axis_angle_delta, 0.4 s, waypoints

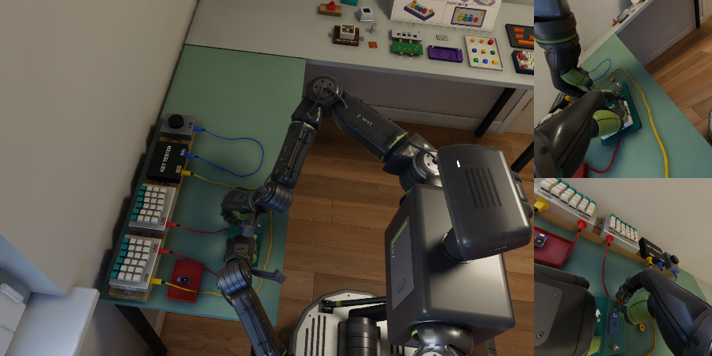R 489 -169 49, 3 0 -100, 93 -37 2, 6, tips 16 37 124, 23 59 125, 6 57 124, -10 43 56, -22 42 51. L 440 -75 12, 0 -11 -99, -4 99 -11, 0, tips 33 -78 94, 29 -110 122, 6 -40 64, -10 -38 59, -22 -38 55. Base. Camera 379 390 1140, 3 -55 -84, -99 -12 4

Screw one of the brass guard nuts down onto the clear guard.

right position: 0.2 0.1 -0.2; rotation: -0.02 0.01 -1.00 55.1; gripper: 0.0; thumb: 0.2 1.3 -0.4; index: -0.1 -0.8 -0.3; middle: 0.0 -0.6 -0.3; ring: 0.0 0.0 0.0; little: 0.0 0.0 0.0
left position: 0.0 0.4 -1.2; rotation: 1.00 0.02 0.03 3.0; thumb: 0.0 -0.1 0.0; index: -0.2 1.5 0.4; ring: 0.0 0.0 0.0; little: 0.0 0.0 0.0
